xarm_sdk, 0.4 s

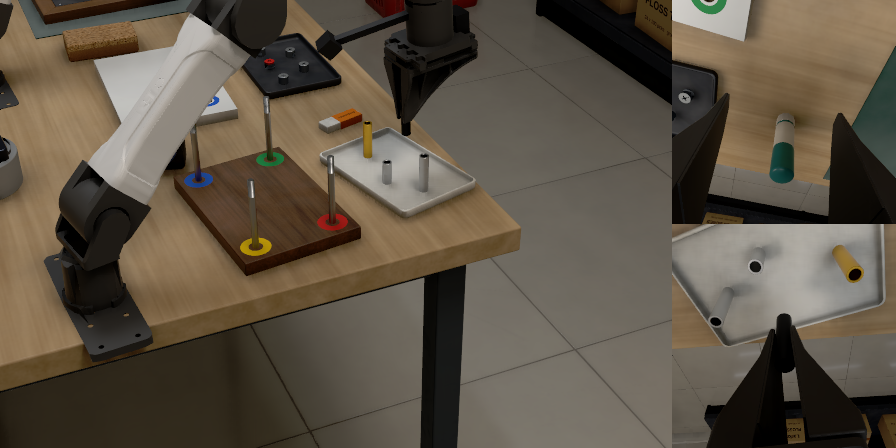R 489 -235 89, 8 0 -100, -5 100 0, 11. L 398 294 122, -2 -5 -100, 4 100 -5, 75. Camera -127 -1314 752, 36 75 -56, 89 -45 -2
right.set_servo_cartesian([489.1, -235.3, 88.7, -179.7, 4.6, -177.4])
right.set_gripper_position(125)
left.set_servo_cartesian([397.6, 293.6, 122.0, -176.8, -0.9, 177.9])
left.set_gripper_position(850)

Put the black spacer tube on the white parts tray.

right.set_servo_cartesian([487.2, -234.9, 39.1, -179.7, 2.4, -177.4])
right.set_gripper_position(86)
